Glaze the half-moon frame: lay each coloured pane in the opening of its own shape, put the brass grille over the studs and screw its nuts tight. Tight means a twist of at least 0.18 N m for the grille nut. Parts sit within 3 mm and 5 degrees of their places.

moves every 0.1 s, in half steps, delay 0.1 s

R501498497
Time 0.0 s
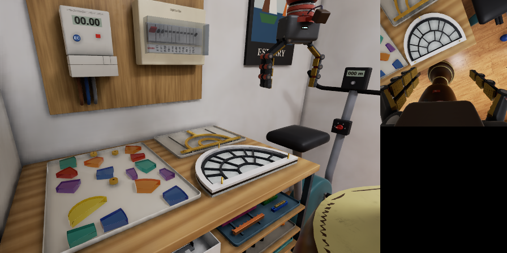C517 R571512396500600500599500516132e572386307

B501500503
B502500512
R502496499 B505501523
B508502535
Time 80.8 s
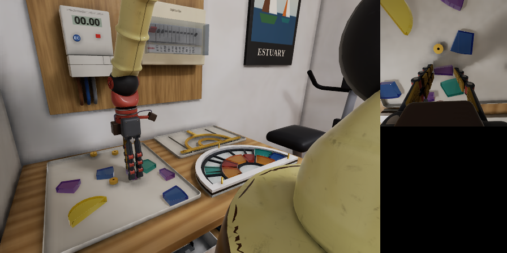C517 R453579399500600501444499583053e498425352

hold
hold
R502492499
R507472501
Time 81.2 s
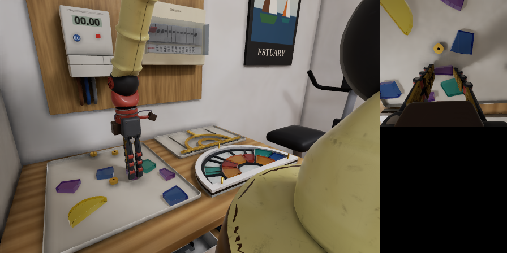C517 R454578399500600501444500583052e498425352

R519450506500504500500
R555448518500510500500
R592462532500518500500
R616480542498522501500
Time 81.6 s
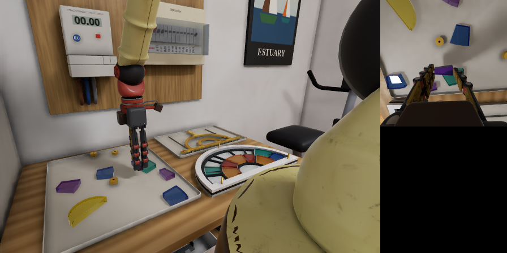C517 R464570402500600501450499586052e506418351

R621486548499524498500
R623490548499524498500
R622490546501524497500
R624490545501524497500
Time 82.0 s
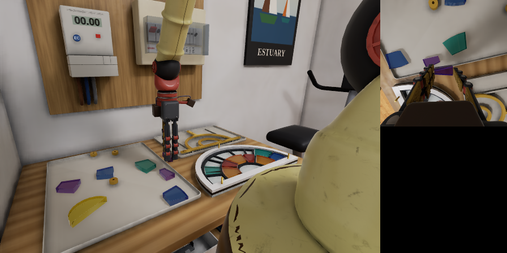C517 R492568414499600500467500595052e520415355

R624488545501524497500
R624488545501524497500
R623490543501524497500
R623492543501524497500
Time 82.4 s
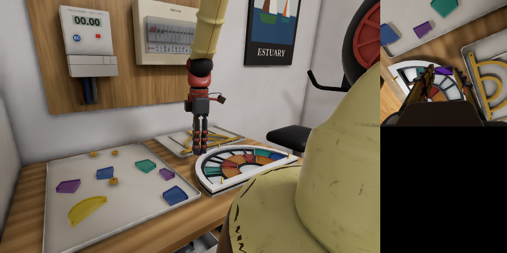C517 R517566424499600500484500599052e533414360

R624492545501524497500
R622494546501524497500
R622494546501524497500
R618498543501522497500
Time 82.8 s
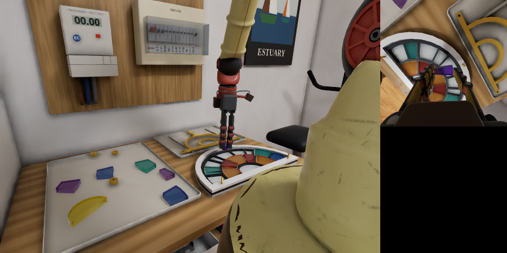C517 R540566432499600500500500600052e546416365

R614502543501522497500
R597514537501520497500
R576526527501516497500
R544536515
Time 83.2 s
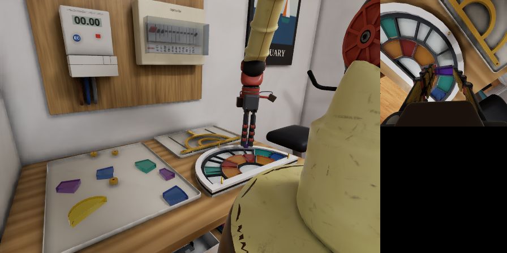C517 R560569440499600499514501599052e557421370

R519536506
R502522499502500499500
hold
R499496498
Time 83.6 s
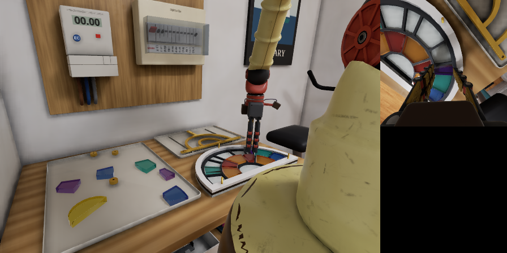C517 R562574441500600500515500599052e558425373

hold
hold
hold
hold
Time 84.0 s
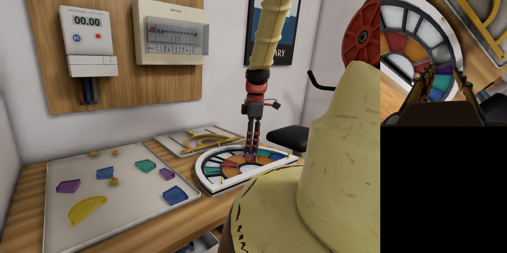C517 R562575441500600500515500599052e558425373

R498494496
hold
hold
hold
R502500499
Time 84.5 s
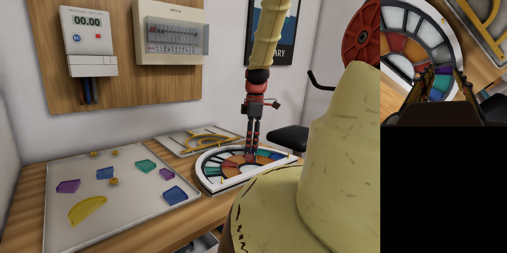C517 R562574441500600500514500599052e558425373

R502502499
R501506497
R501506497
hold
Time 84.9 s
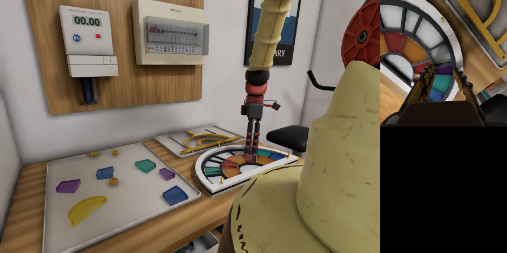C517 R562576441500600500514500599052e558426374

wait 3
R501498497500500500514
R501498497500500500507
hold
hold
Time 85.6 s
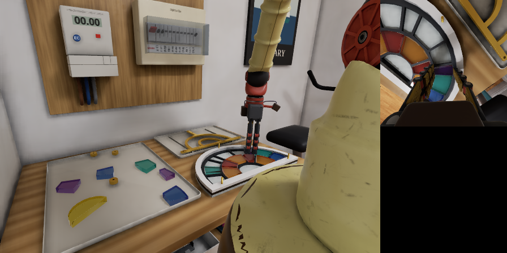C517 R562576441500600500515500599054e558426374

hold
hold
R498492496
R493472495500502500500
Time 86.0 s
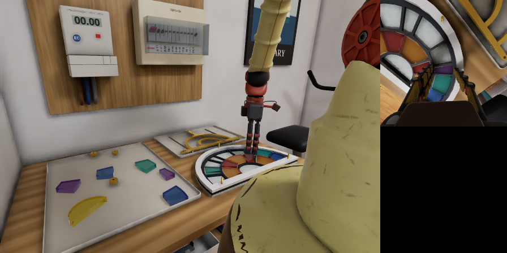C517 R562576441500600500515500599059e558426374

R479454491500506500507
R444454480502514499500
R408470468500520500500
R384486462500524500500
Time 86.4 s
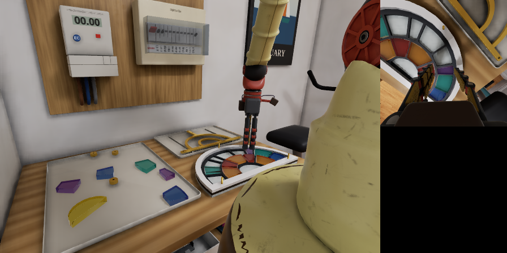C517 R551569438500600500523500597062e552420369

R379494460500528500500
R378500459498528501500
R378500459499528503500
R380500458499528503500
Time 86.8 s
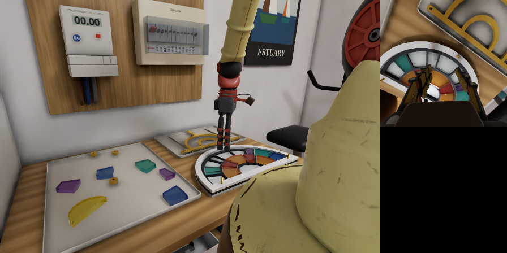C517 R529568431501600500540499592066e539417365

R378500459499528503500
R376500460501528502500
R376502460501528502500
R378504459499528503500
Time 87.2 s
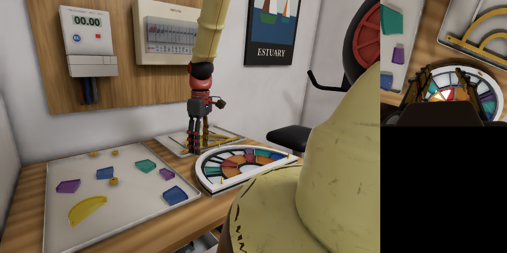C517 R501569422501600501560499580066e525418360

R378504459499528503500
R378504459499528503500
R376502460499528503500
R377502461499528503500
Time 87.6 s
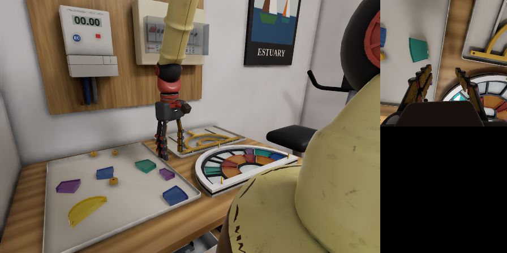C517 R475571413501600500575499566066e511420357

R376504460499526503500
R376504460499526503500
R378504459499528503500
R382504461501528502500
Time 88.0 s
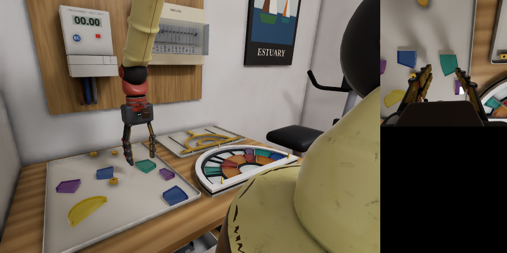C517 R450572405501600500586499550066e498425353

R393504465501524502500
R418508474499518503500
R448512483499512503500
R477508492499506503500
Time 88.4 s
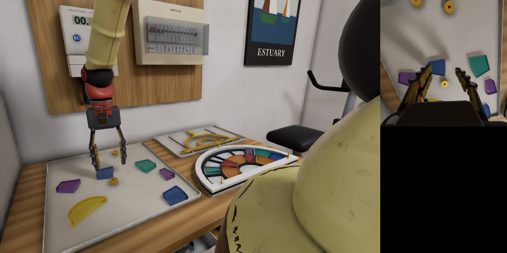C517 R432574400501600500592499538066e488430350

R495500498
hold
hold
hold
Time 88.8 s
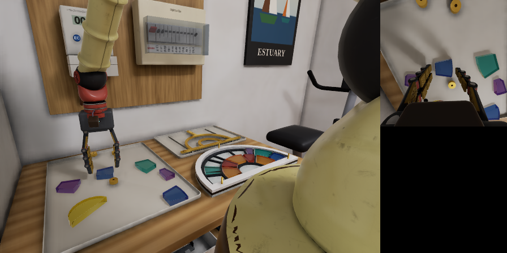C517 R431575399500600500593500537066e487431350

hold
R503498501
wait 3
R503510501500502500500
R503522501500502500481
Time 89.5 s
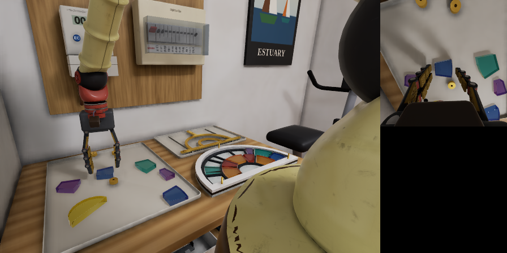C517 R431576399500600500593500537066e487431350

R504520498
R502504499
hold
hold
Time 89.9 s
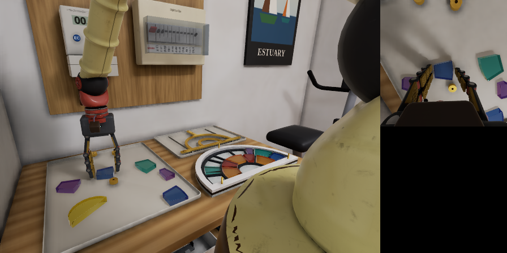C517 R431579399500600500593500536053e486433351

hold
hold
hold
R503492501
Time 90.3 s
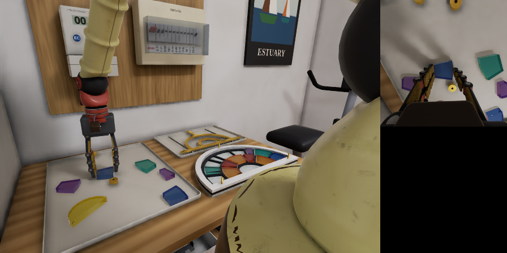C517 R431579399500600500593500536052e486433351

R508472502500498500500
R519450506500494500500
R552448517500484500500
R592462528500472500500
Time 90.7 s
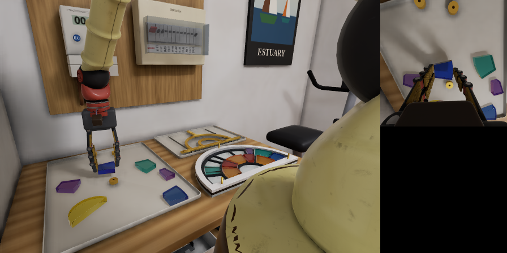C517 R435571401500600500591500541052e491427350

R616480538498464501500
R621486544500462500500
R623490543499462498500
R624492540501462497500
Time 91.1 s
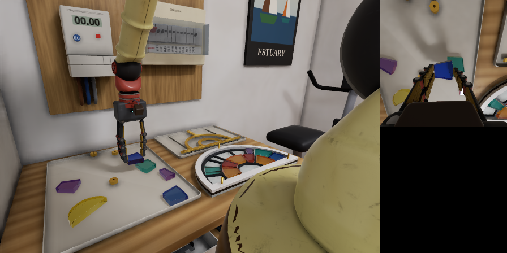C517 R459569409499600499577501564052e505421354

R623492539501462497500
R623490539501462497500
R622490541501460497500
R624490540501460497500
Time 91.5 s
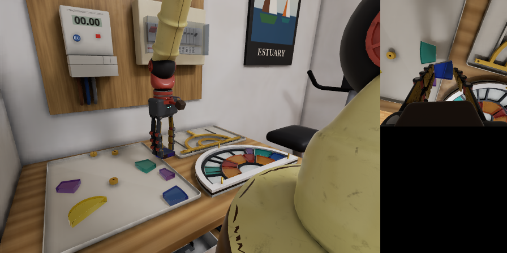C517 R488567419499600499553501585052e518418358

R624490540502462499500
R622490541502462499500
R623492539501460497500
R621492540501460497500
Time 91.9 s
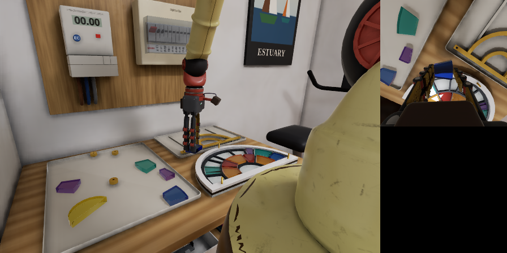C517 R513566428499600499527501596052e531417362

R621492540501462497500
R621494540501462497500
R621496540502462499500
R616502538502464499500
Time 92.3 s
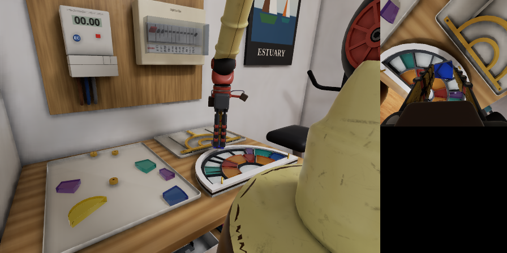C517 R538566437499600499500501600052e544418366

R598514531503470496500
R574526524503476496500
R542536514501486497500
R514536506502494499500
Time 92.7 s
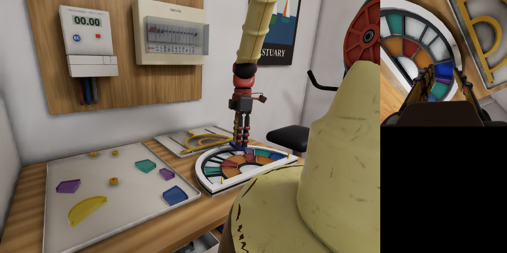C517 R552572441500600499486501599052e552423372

R502522499
hold
R501494497
hold
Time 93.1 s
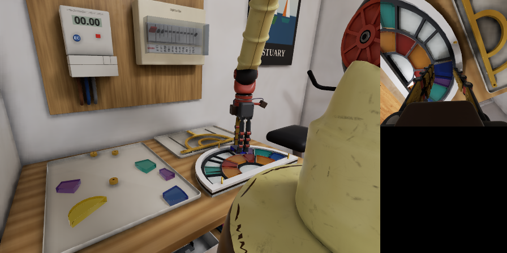C517 R552574441500600500485500599052e552424373

hold
hold
hold
R498494496
hold
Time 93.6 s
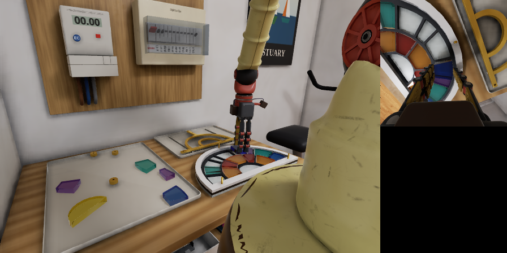C517 R552574441500600500485500599052e552425373

hold
hold
R501500497
R501502497
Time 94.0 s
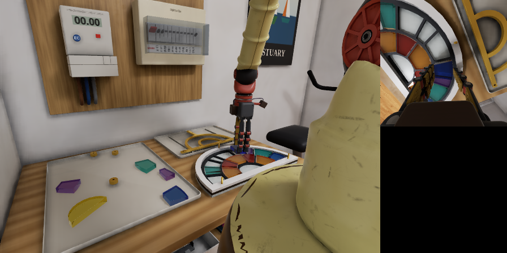C517 R551575441500600500485500599052e552425373

R501504497
R501504497
R501502497
hold
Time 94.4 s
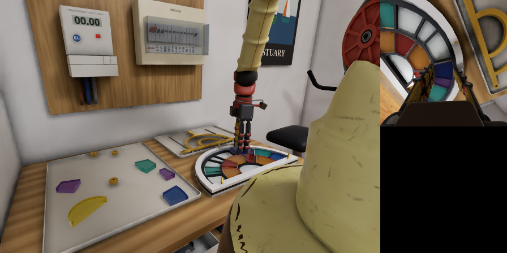C517 R551576441500600500485500599052e552426374

hold
R501498497500500500514
R501498497500500500507
hold
hold
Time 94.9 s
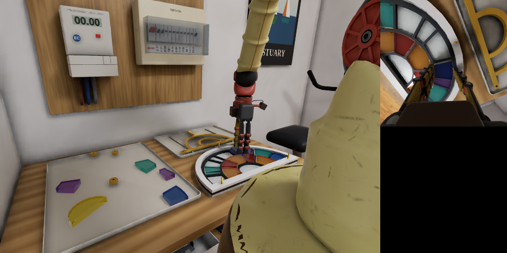C517 R551576441500600500485500599058e552426374

hold
R501496497
R495484496
R490462494500502500500
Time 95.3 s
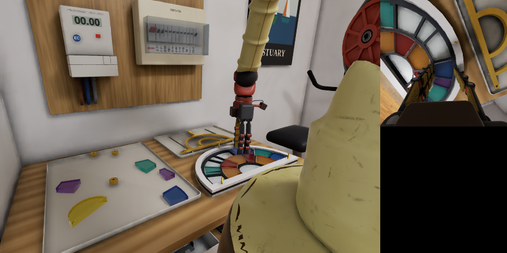C517 R551576441500600500485500599060e552425373

R466452487500510500506
R429462474500522500500
R398480466500530500500
R384490465500534500500
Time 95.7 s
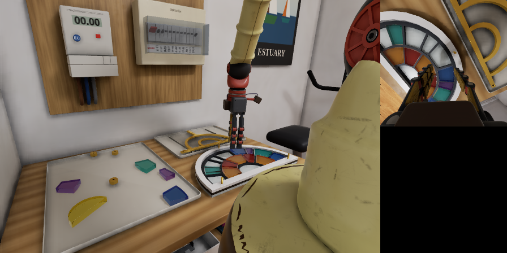C517 R535569436500600500502500600064e545420368

R381496464500534500500
R382500461500534500500
R383504459499534503500
R383504459499536503500
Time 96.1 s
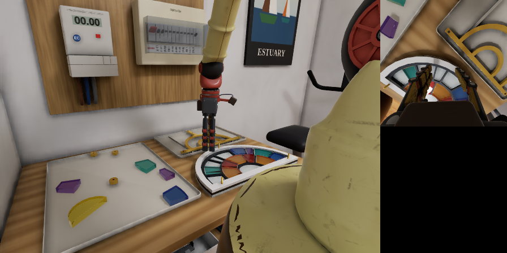C517 R511569428501600500527500596066e532419364

R382504461499536503500
R380504462499536503500
R380506462499534503500
R382508461501534502500
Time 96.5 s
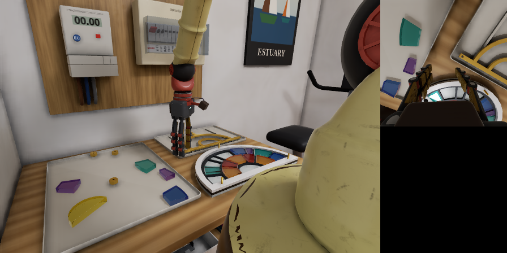C517 R486571421501600500550500586065e519420361

R384508462501534502500
R390506464499534503500
R408510468499528503500
R434512479499518503500
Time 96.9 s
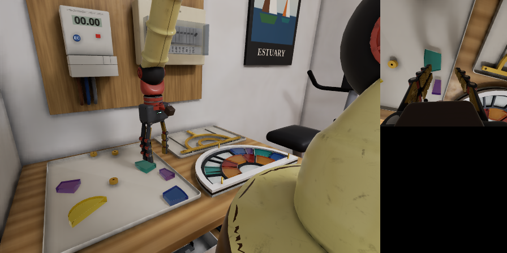C517 R466573415501600500567499574066e506424358

R464512488499510503500
hold
R499498498
hold
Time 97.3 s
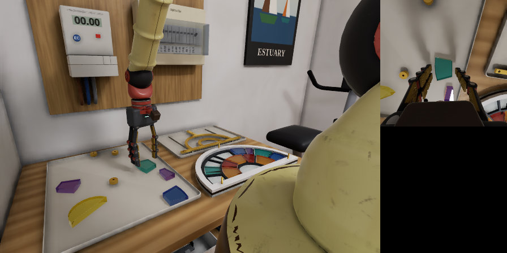C517 R462575413500600500570500571066e504426358

R501498497500500500500
hold
hold
R502510499
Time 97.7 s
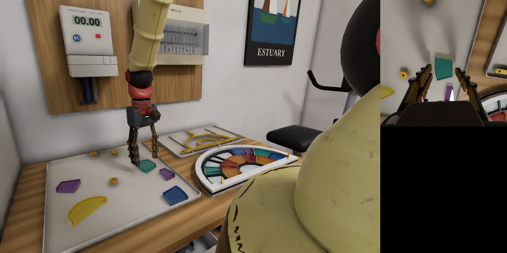C517 R461575413500600500570500571066e504426358

R502520499500500500482
R502518499
R500504500
hold
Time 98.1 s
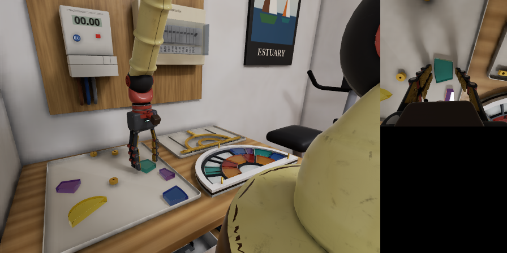C517 R461579413500600500570500571065e503428359

hold
hold
hold
hold
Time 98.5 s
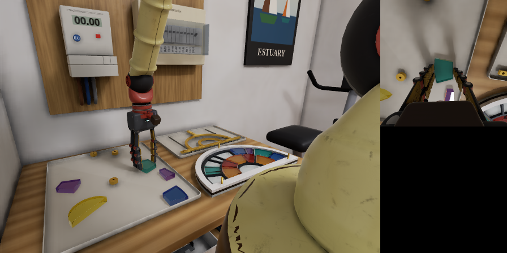C517 R462578413500600500570500571052e503428359

R502492499500502500500
R507470501500506500500
R520448503500512500500
R558446514500538500500
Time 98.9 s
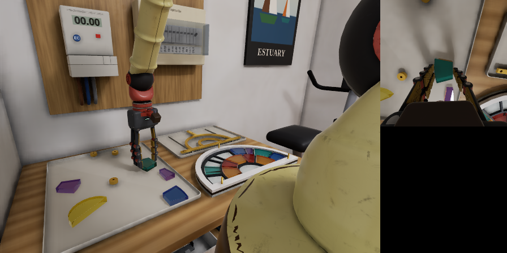C517 R463574414500600500573500568052e505425358

R597462525500564500500
R622478532500580500500
R626486537500584500500
R629490538499586498500
